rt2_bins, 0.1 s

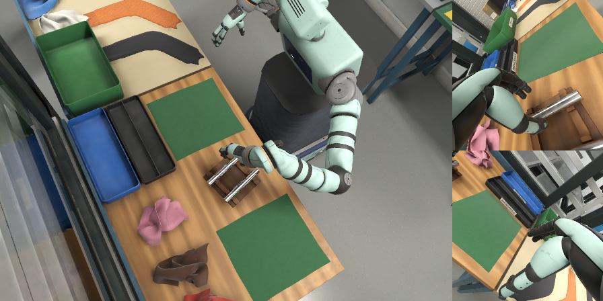R 427 -96 1044, 0 0 -100, 100 0 0, 81, tips 13 -10 103, 18 89 104, 3 90 105. L 589 246 906, 0 0 -100, -47 88 0, 47, tips 13 -11 104, 17 -73 106, 4 -70 105. Base. Camera 900 562 1938, -27 -31 -91, -87 49 8

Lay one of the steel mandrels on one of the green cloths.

0 128 128 128 128 128 128 0 128 128 128 128 128 128 128 128 128 132 126 122 128 129 117 110 127 126 128 128 129 128 128 128 128 128 128 128
